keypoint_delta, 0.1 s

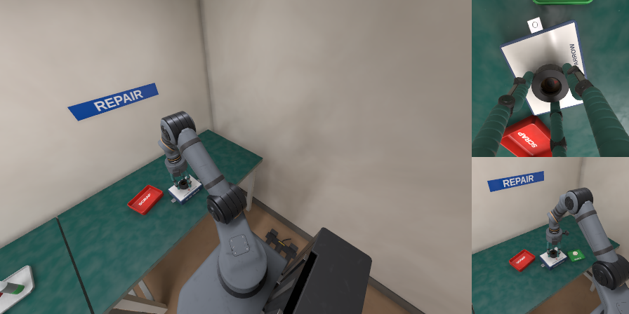R -301 741 560, 1 100 -1, 97 -1 -26, 56. Camera 809, 0 69 73, 100 0 0

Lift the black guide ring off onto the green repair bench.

R500500501507500497493500503
